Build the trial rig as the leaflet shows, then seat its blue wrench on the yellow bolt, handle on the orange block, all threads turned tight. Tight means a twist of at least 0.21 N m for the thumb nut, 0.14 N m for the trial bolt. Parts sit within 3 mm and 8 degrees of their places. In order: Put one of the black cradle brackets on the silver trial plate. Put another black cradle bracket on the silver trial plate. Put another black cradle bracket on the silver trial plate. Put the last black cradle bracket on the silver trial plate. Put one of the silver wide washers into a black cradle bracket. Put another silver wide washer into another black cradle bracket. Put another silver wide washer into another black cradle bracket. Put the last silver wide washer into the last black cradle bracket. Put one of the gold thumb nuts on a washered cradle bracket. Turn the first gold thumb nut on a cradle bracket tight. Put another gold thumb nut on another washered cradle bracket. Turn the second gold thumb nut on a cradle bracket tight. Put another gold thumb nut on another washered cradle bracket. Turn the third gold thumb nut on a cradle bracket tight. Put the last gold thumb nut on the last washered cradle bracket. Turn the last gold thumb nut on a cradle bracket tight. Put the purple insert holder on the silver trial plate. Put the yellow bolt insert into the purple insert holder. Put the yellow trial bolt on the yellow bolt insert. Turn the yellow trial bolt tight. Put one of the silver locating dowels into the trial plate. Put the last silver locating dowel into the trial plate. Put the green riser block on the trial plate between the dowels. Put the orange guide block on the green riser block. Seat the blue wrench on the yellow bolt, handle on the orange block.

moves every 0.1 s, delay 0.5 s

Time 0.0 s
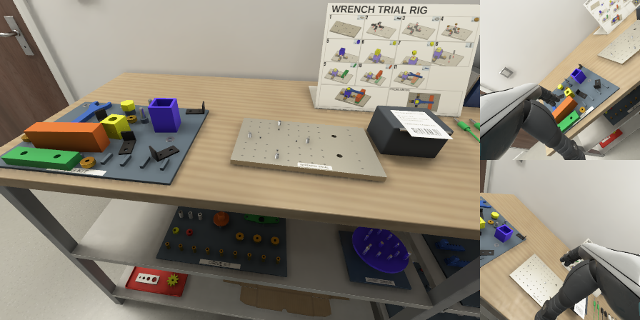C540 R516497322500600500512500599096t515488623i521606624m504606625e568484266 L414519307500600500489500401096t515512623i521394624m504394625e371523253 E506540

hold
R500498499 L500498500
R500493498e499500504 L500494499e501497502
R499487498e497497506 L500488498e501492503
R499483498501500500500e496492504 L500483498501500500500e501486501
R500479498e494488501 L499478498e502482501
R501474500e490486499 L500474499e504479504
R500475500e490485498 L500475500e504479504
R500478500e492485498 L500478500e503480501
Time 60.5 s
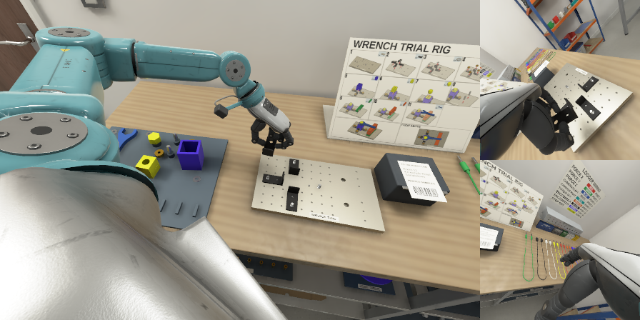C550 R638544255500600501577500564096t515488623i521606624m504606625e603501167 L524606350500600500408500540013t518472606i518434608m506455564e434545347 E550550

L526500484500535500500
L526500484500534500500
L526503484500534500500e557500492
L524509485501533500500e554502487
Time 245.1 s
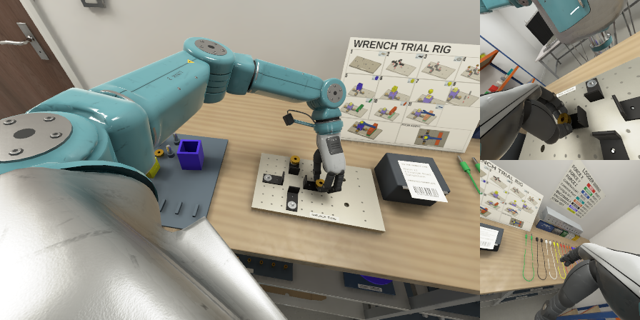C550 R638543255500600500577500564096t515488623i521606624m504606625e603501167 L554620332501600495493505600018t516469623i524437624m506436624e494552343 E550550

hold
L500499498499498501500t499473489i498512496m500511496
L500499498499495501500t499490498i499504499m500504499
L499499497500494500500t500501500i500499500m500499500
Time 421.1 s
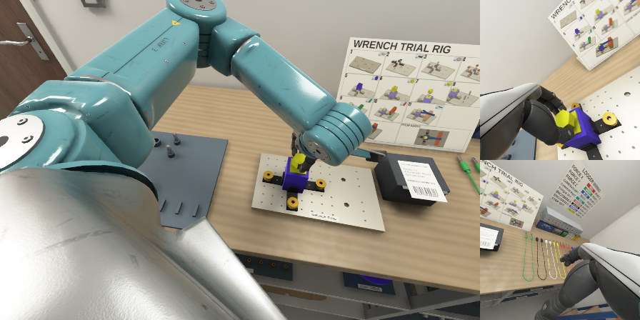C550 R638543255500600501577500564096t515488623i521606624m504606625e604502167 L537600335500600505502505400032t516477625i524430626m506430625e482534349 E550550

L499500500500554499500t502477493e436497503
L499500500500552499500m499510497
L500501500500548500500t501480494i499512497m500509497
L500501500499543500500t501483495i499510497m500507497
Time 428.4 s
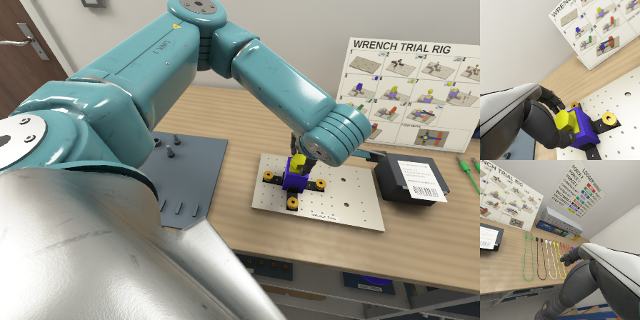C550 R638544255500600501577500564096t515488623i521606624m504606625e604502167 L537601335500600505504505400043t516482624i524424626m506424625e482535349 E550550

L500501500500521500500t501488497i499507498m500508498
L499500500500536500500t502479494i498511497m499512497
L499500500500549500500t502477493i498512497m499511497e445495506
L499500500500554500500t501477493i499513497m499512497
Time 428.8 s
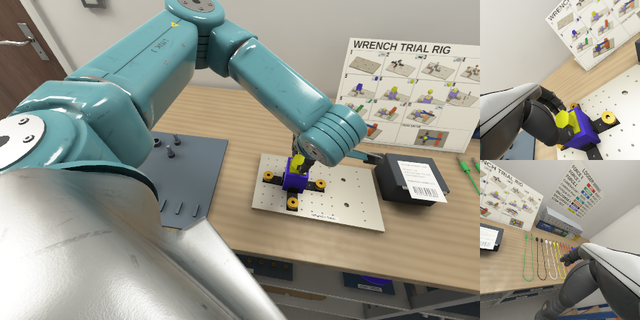C550 R638544255500600501577500564096t515488623i521606624m504606625e604502167 L538601335500600505498505400032t515477624i524430626m507428625e481534350 E550550

L500500500499552500500t501478494m500511497
L500500500499548500500t501480494m500510497e454498495
L499501500499543499500t501481495i499511498m500509497
L499501500499537499500t501484495i499509498m500508497e478502495
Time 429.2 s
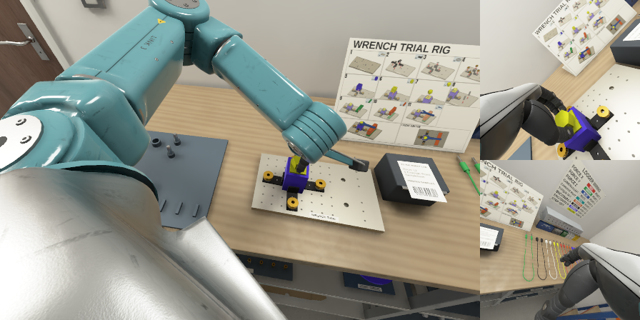C550 R638544255500600501577500564096t515488623i521606624m504606625e604502167 L537602335502600505459505409029t516475624i523431625m506431625e466533352 E550550

L499501500499532500500t501486496i499508498m500507498
L500501500500529500500t500488497i499507498m500506498e494501499
L500500500500526500500
L500500500500523500500t501487497
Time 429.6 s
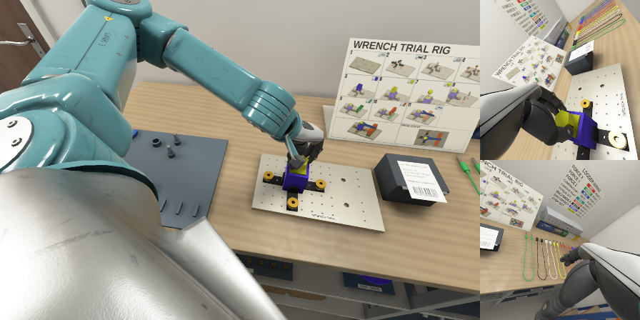C550 R638544255500600501577500564096t515488623i521606624m504606625e604502167 L537601335504600502408504460028t515475624i524431625m506432625e447532350 E550550

L500500500500522500500t501485496i499507498
L500501500500524500500
L500501500500526500500t501484496i499508498m499507498
L500500500500531500500t501483496
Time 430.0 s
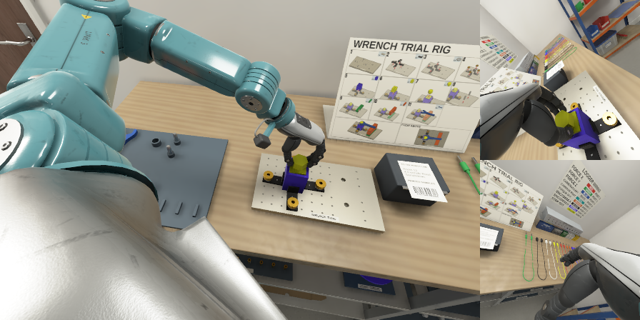C550 R638543255500600501577500564096t515488623i521606624m504606625e604502167 L537601335505600500400505505029t515476624i524431625m507432625e443532350 E550550

L500500500500537500500t501482495i499509498m500508497
L500500500500544500500
L501500500500551500500e544505503
L501500499500555500500
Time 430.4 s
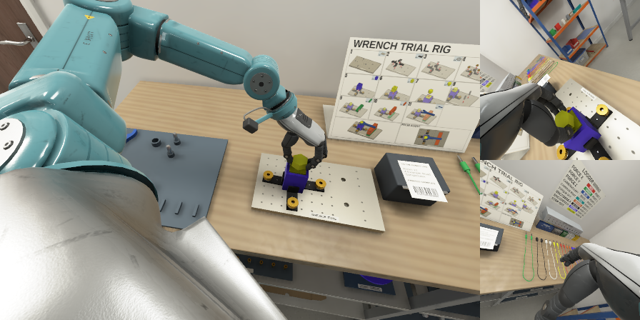C550 R638543255500600501577500564096t515488623i521606624m504606625e604502167 L537601335505600498408505538029t515475624i524431625m507432625e446533350 E550550

L501500499500557500500
L501501499500558500500e559504492
L501501499500558500500e556498488
Re498497500 L500500500501558500500e551493485
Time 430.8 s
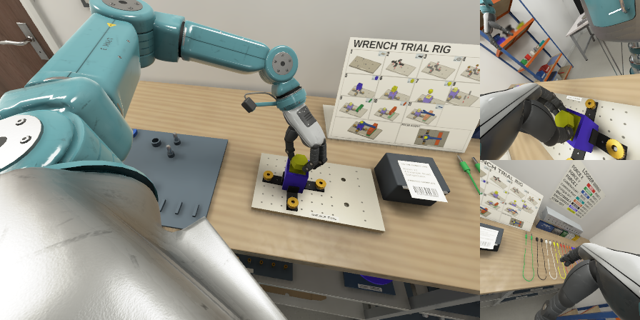C550 R638543255500600501577500564096t515488623i521606624m504606625e604502167 L537601335503600496443505582029t515475624i523431625m507432625e460537352 E550550

L500501500502556500500
L500500499502546501500
L500500500501534501500t501483496e519496491
L500501500501519500500
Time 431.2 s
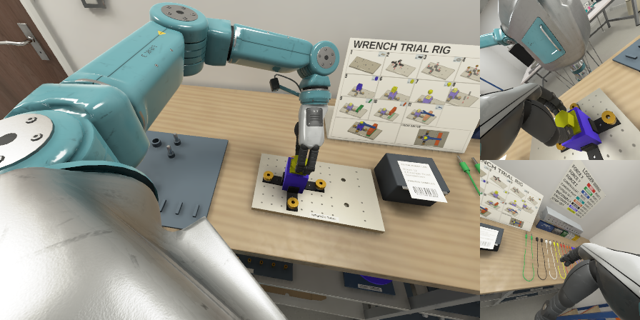C550 R638544255500600500577500564096t515488623i521606624m504606625e604502167 L537602335500600494523506597029t515475624i524431625m507432625e483538349 E550550

hold
L500500500501501500500
hold
Lt500487497i500506499m499506498
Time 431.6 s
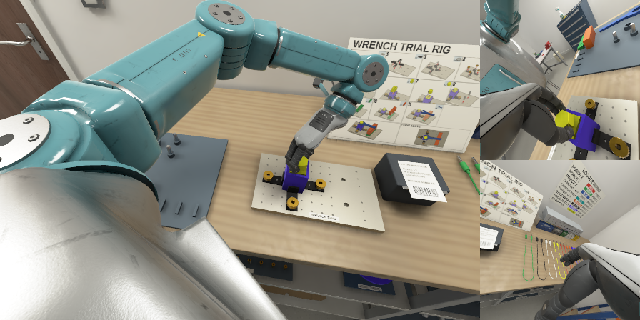C550 R638544255500600501577500564096t515488623i521606624m504606625e603501167 L537602335496600496582505558029t516475624i524431625m507432625e496537344 E550550

L500500500500501500500t500496499i500502499m500502499
L499500500500503500500t500501500i500499500m500499500
L500501500500503500500t500501500m500499500
L500500500500501500500t500501500i500498500m500498500
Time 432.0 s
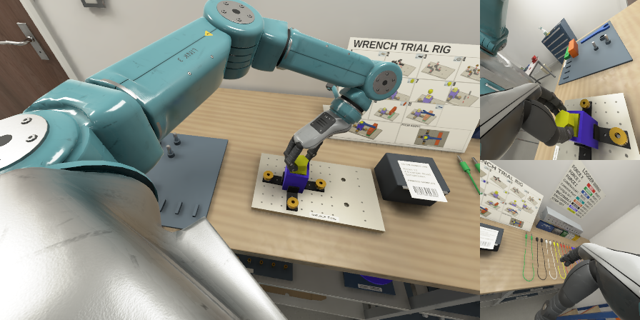C550 R638543255500600501577500564096t515488623i521606624m504606625e603501167 L538601335496600497587505548029t516475624i524431625m507432625e497536344 E550550

L500500500500490500500t499502500i500498500m500497500
L500500500500476500500t499505500i500494500m500494500
L499500501500460500500t499506500i500494500m500494500e480503510
L499500501500448500500m500495500
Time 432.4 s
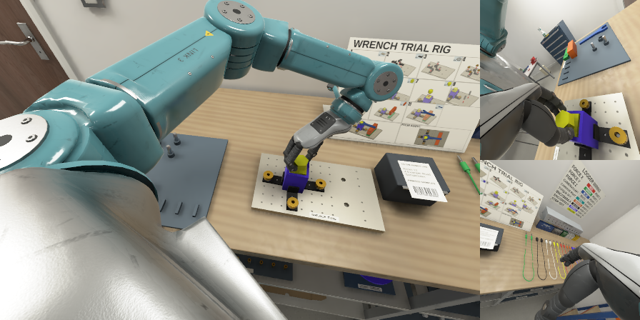C550 R638543255500600501577500564096t515488623i521606624m504606625e603501167 L537602335496600497589505546032t516478624i524430625m507431625e497536343 E550550

L499500501500442500500t500502500e457500515
L499500501500441500500
L499499501500441500500e444496511
L499500500500441500500
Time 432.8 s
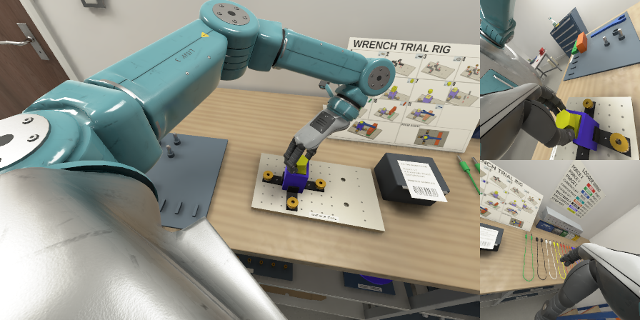C550 R638543255500600501577500564096t515488623i521606624m504606625e603501167 L537602335497600496569505572042t516482624i524425625m507425625e492537346 E550550

L500499500500443499500
L500499500500445499500e448492498
L500499500500451499500
L500500499500459499500
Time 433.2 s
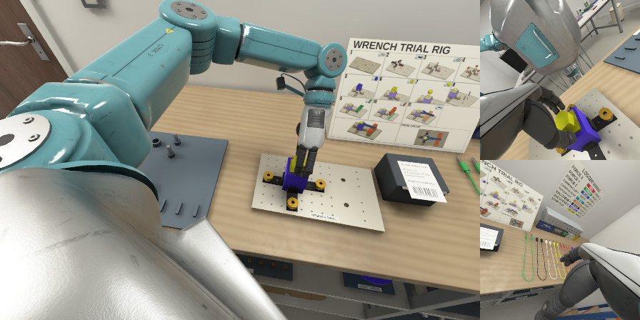C550 R638544255500600501577500564096t515488623i521606624m504606625e603501167 L537602335500600496491504600046t515484624i524423625m507423625e472537351 E550550

L500500499500466499500
L500499499500471499500
L500500499500475499500e489499498
L500500499499477500500e490506498
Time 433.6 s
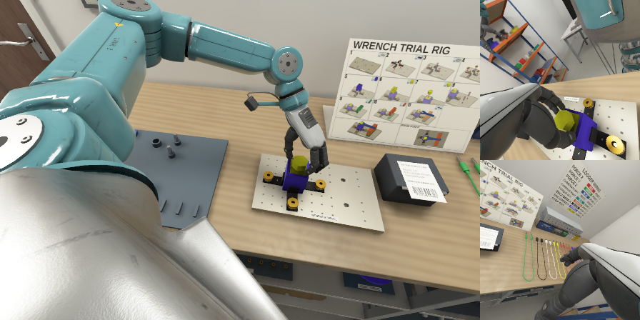C550 R638544255500600501577500564096t515488623i521606624m504606625e604501168 L538603336503600498423504563046t515484624i524423625m507423625e452535351 E550550

L500500500499477500500
L500499501500476500500
L499500500501473500500
L500500500501469500500
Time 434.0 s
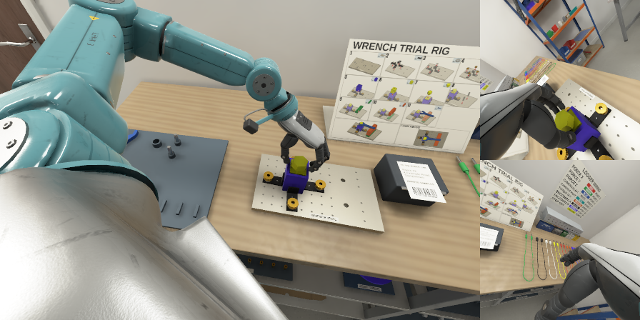C550 R638544255500600501577500564096t515488623i521606624m504606625e603501167 L538602335505600499403505524046t515484624i524423625m507423625e445532350 E550550

L501500500500464499500
L502499500500459499500
L501499500500453499500e541502506
L501500500500448500500
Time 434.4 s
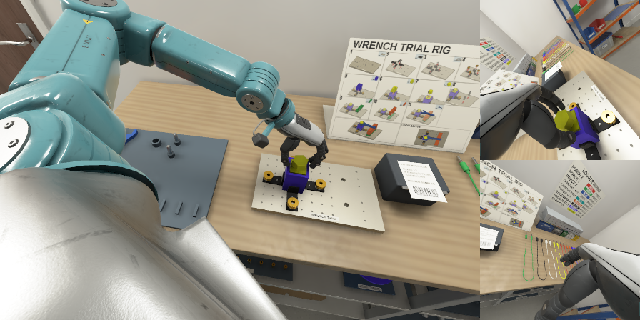C550 R638544255500600501577500564096t515488623i521606624m504606625e603501167 L537602335504600501401504489046t515484624i524423625m507423625e443534350 E550550

L501500500500444500500e566499500
L501501499500444501500
L500500499501453501500e553502492
L500500499501466501500e539495491
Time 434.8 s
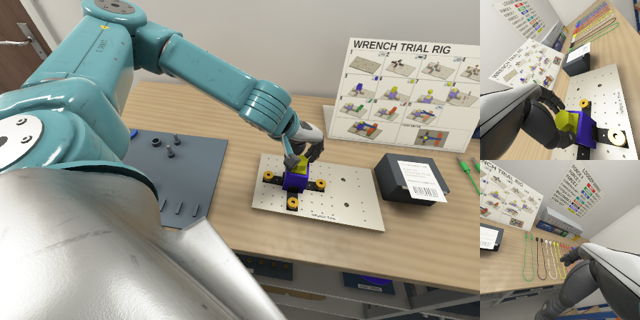C550 R638544255500600501577500564096t515488623i521606624m504606625e603501167 L537602335504600503424505435046t515484624i524423625m507423625e454537352 E550550

L500500500500481501500
L500500500
hold
hold
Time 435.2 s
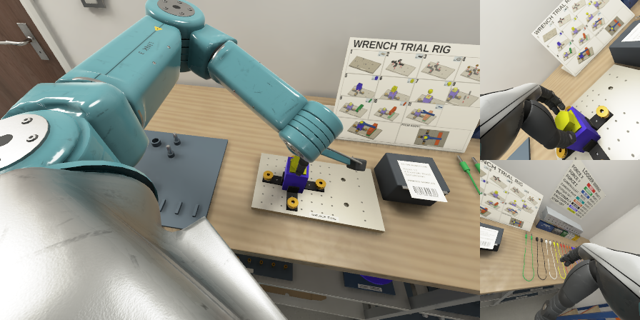C550 R638544255500600501577500564096t515488623i521606624m504606625e603501167 L537602335501600504490505401046t515484624i524423625m507423625e478538350 E550550

L500500500500502500500t500497500i500502500m500502500
L500500500500503500500t500494500i500508500m500508500
L499500500500503500500i500505500m500510500
L499500500500504500500t500496500i500505500m500505500
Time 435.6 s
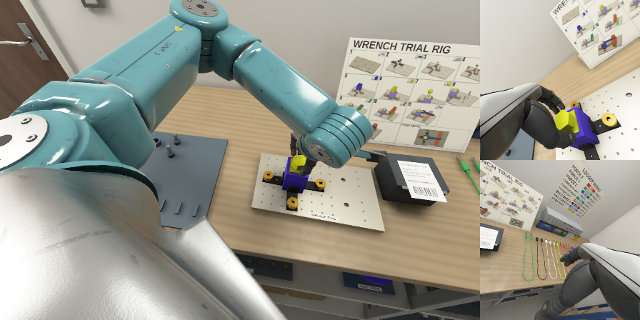C550 R638544255500600501577500564096t515488623i521606624m504606625e603501167 L537602335500600505507505400046t515484624i524423625m507423625e483536349 E550550

L500500500500504500500t500496500i500504500m499500500
L501500499500505500500m500499500
L500500499500511500500t499496500i499500500m500499500e493495501
L500501500500521500500t500492498i499504499m500505499
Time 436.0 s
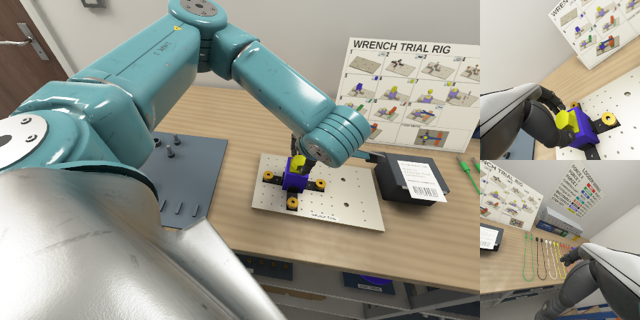C550 R638544255500600501577500564096t515488623i521606624m504606625e603501167 L537602335500600505504505400035t516479624i524429625m507429625e482536349 E550550

L500501501500537500500t501483495i499510497m499510497
L499501501500550500500t502477492i499514496m499513495e445494506
L499500500500554500500t502478493m500511496
L500500500500552500500t502477493i499513497m500511496
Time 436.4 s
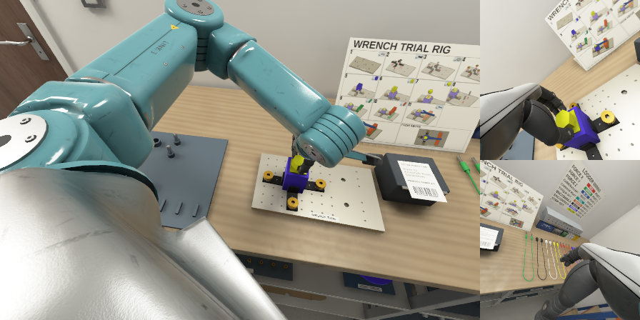C550 R638544255500600501577500564096t515488623i521606624m504606625e603501167 L537602335500600505494505400032t516476624i524430626m507429625e480535350 E550550

L500500500500548500500t502477493i499514497
L499500500499544500500i498513497e466497494
L499500500499538500500t502478494i498512497m499510497
L500501500499533499500t502480494i499511497m499509497e487500497
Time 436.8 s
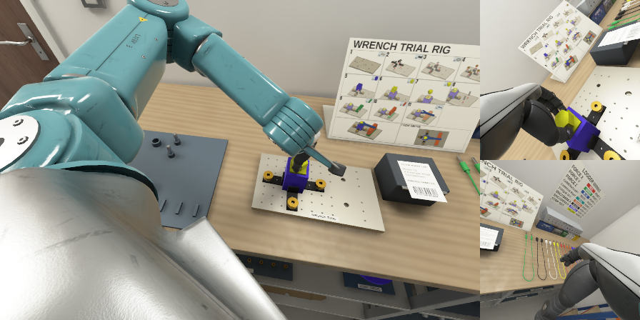C550 R638544255500600501577500564096t515488623i521606624m504606625e603501167 L537602335503600504435505424028t516475624i524431625m506431625e461533352 E550550

L500501500499529499500t501482495e492503499
L500500500500526500500t501483496i499510498m500508498
L500500500500523500500t501484496i499509498m500507498
L500500500500522500500t501485496
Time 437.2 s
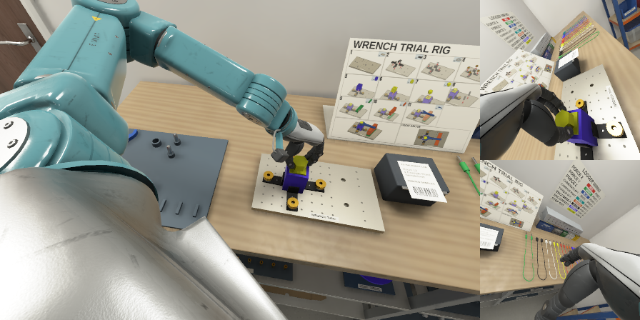C550 R638544255500600501577500564096t515488623i521606624m504606625e603501167 L537602335504600501402504479028t515475624i523431625m506432625e445532350 E550550

L500501500500523500500t501485496i499508498m500506498
L500501500500526500500t501486497
L500501500500531500500
L500500499500536500500
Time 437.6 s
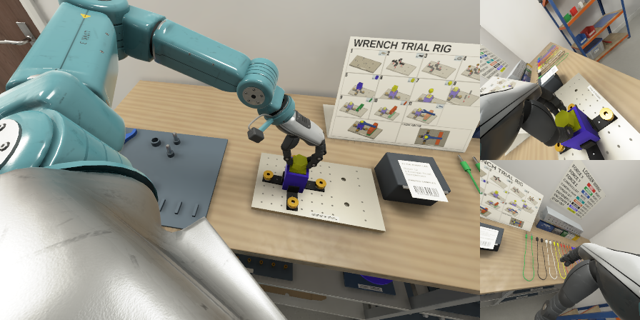C550 R638543255500600501577500564096t515488623i521606624m504606625e603501167 L537601335505600499402505517029t515475624i524431625m506432625e444531349 E550550

L500500499500544500500
L500501500500551500500
L501501500500556500500e554505500
L501501499500558500500
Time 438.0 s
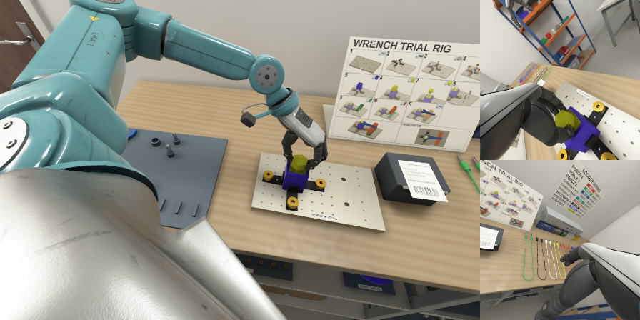C550 R638543255500600501577500564096t515488623i521606624m504606625e603501167 L537601335504600497415505552029t515476624i524431625m506432625e448534351 E550550

L501501499500558500500e557500491
L500501499500558500500
L501500499501558500500e550495485
L501501499501556500500
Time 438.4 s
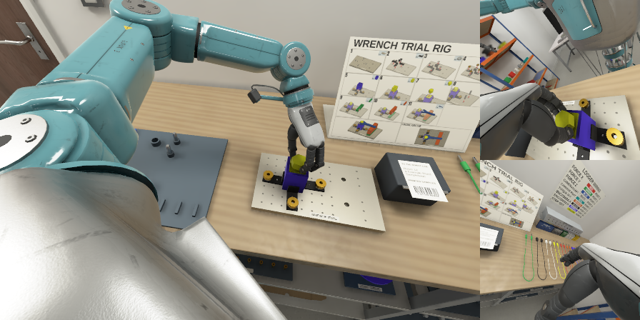C550 R638543255500600501577500564096t515488623i521606624m504606625e603501167 L537602335501600495470505595029t515476624i523432625m506432625e465538352 E550550

L500500500501547501500
L500501500501534501500e518496491
L500501500502519500500
hold
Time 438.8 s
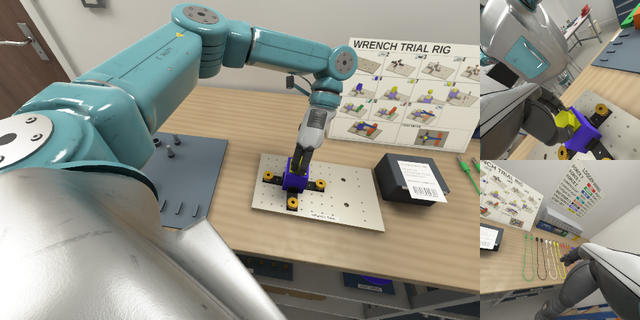C550 R638544255500600500577500564096t515488623i521606624m504606625e603501167 L537602335498600495552506585029t516476624i524432625m507432625e488538347 E550550

L500500501501501500500
hold
hold
L500501500501501500500t500488498i500506499m500504499
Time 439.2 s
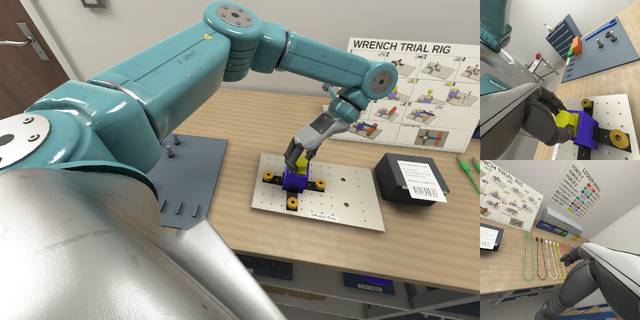C550 R638544255500600501577500564096t515488623i521606624m504606625e603501167 L537602335495600497587506549029t516476624i524432625m507432625e497537344 E550550

L500500500500503500500t500496500i500502500m500501500
L500500500500503500500t500501500i500499500m500499500
L500501500500501500500t500501500m500499500
L500500500500490500500t500502500i500498500m500498500
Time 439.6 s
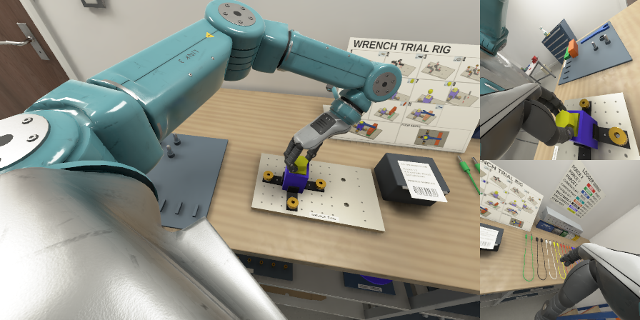C550 R638543255500600501577500564096t515488623i521606624m504606625e603501167 L537602335495600497587505548029t516476624i524432625m507432625e497537343 E550550

L499500500500477500500t500502500i500498500m500497500
L499500501500462500500t500505500i500494500m500494500e480501509
L499500501500450500500t500505500i500494500m500494500
L499500501500445500500t499504500e460501515
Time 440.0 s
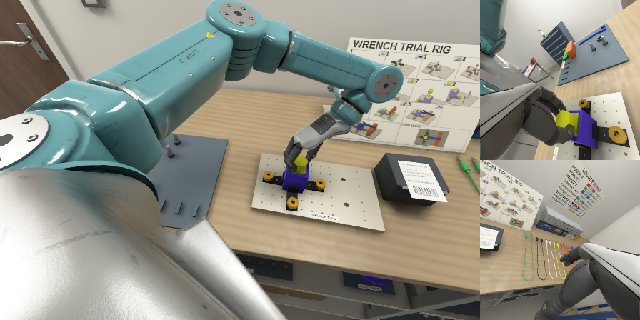C550 R638543255500600501577500564096t515488623i521606624m504606625e603501167 L537602335495600498589505546032t516478625i524430625m507431625e497537343 E550550

L499500500500444500500
L500500500500444500500i500499500e446497511
L499499500500444499500
L499499500500444499500
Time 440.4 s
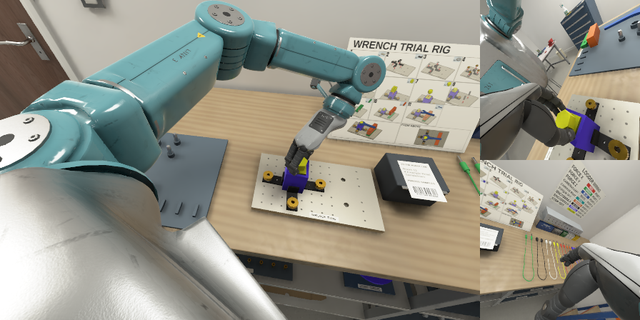C550 R638544255500600501577500564096t515488623i521606624m504606625e603501167 L537603335497600496555505583042t516482625i524425625m507425625e489538347 E550550

L499500500500446499500e449494500
L500500500500451499500
L500500500500457499500
L500499499500465499500e478489496
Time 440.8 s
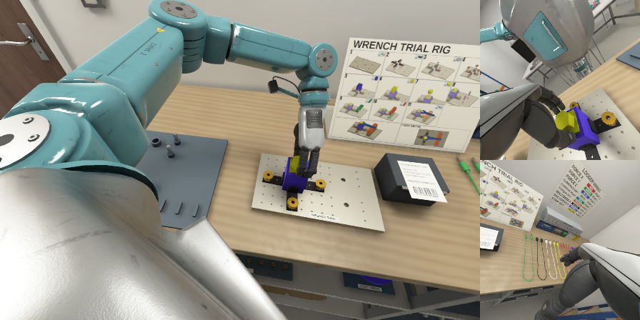C550 R638544255500600501577500564096t515488623i521606624m504606625e603501167 L538603335500600496476504597046t515484625i524423625m507423625e468537352 E550550

L500499499499470499500
L500500499499474500500e487499497
L499500499499477500500e489507498
L499500500500478500500
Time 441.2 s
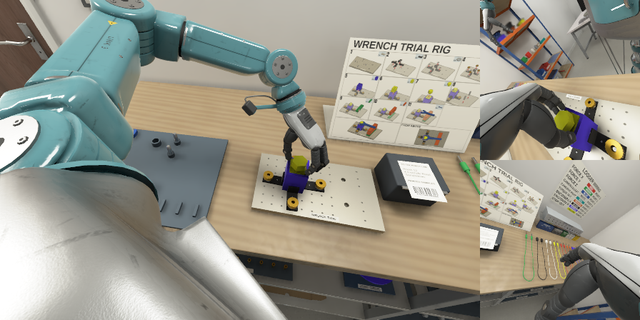C550 R638544255500600501577500564096t515488623i521606624m504606625e603501167 L537603335503600498418504557046t515484625i524423625m507423625e450534351 E550550

L500500500500478500500
L501499500500476500500
L500500500500474500500
L500500500501470500500
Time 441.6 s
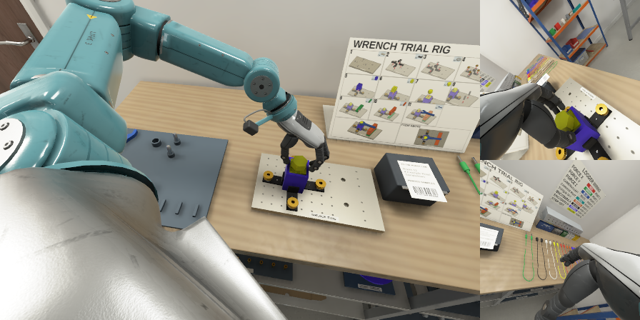C550 R638543255500600501577500564096t515488623i521606624m504606625e603501167 L537602335504600499402505521046t515484625i524423625m507423625e444532350 E550550

L501500501501467500500
L502499501500470499500
L501499500500476499500
L500500500500486499500
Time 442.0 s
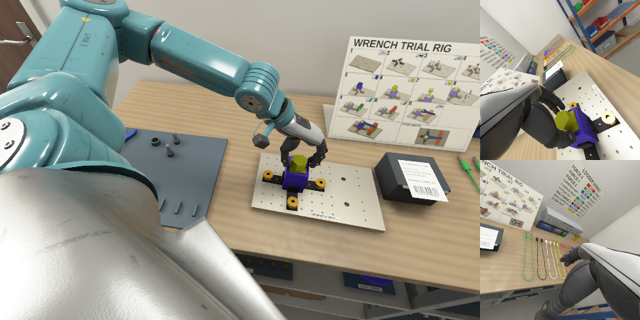C550 R638543255500600501577500564096t515488623i521606624m504606625e603501167 L537602335504600500401504487046t515484625i524423625m507423625e443534350 E550550

hold
hold
hold
L500500500500502501500t500493500i500506500m500506500
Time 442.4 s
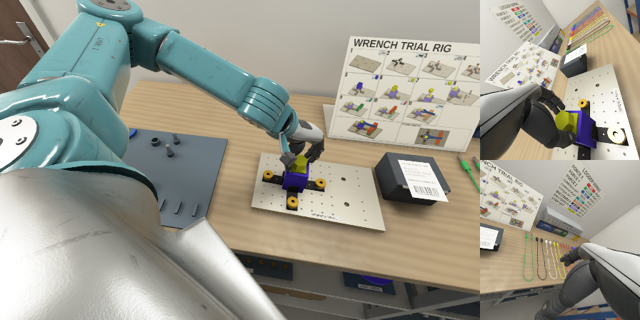C550 R638543255500600501577500564096t515488623i521606624m504606625e603501167 L537601335504600502415505447046t515484625i524423625m507423625e449536351 E550550

L500500499500503501500t500488500i500511500m500511500
L500500500500503500500t500494499i500502499m500502499
L500500500500503500500t501482495i499508498m499508497
L500500500500504500500t503470489i498514496m499514494
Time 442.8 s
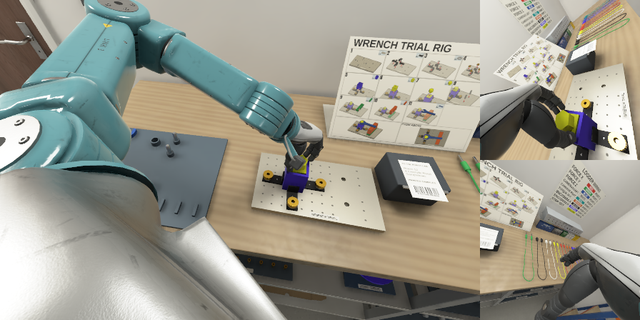C550 R638543255500600501577500564096t515488623i521606624m504606625e603501167 L537601335505600503418505443046t515484625i524423625m507423625e450536351 E550550

L500500500500504500500t504464485i498520495m499520493
L500500500500507500500
L500500500500511500500i498519494
L500500500500520500500t503465485
